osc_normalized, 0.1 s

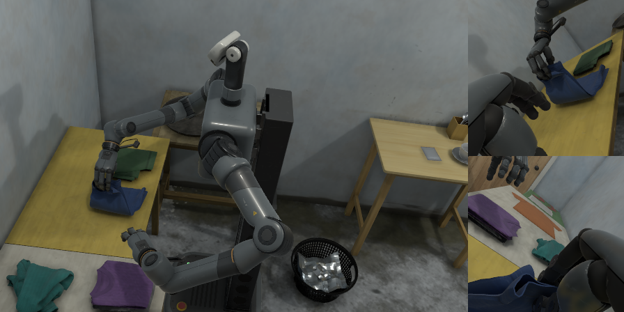R 469 53 132, 2 37 -93, 7 93 37, 2, tips 16 34 123, 24 52 125, 6 53 124, -13 48 121. L 284 335 154, 24 -34 -91, -52 74 -42, 80, tips 17 2 123, 28 -95 125, 6 -95 125, -17 -95 121. Base. Camera 63 1248 1384, -3 -76 -65, -99 -6 12

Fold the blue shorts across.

[-0.003, -0.017, -0.007, 0.020, -0.005, 0.000, 1.00, 0.000, 0.000, 0.000, 0.000, 0.000, 0.000, 0.000, 0.000, 0.000, 0.000, 0.000, 0.000, 0.000, 0.000, 0.000, 0.000, 0.000, 0.000, -0.67, 0.000, 0.000, 0.000, 0.000, 0.000, 0.000, 0.000, 0.000, 0.000, 0.000, 0.000, 0.000, 0.000, 0.000, 0.000]
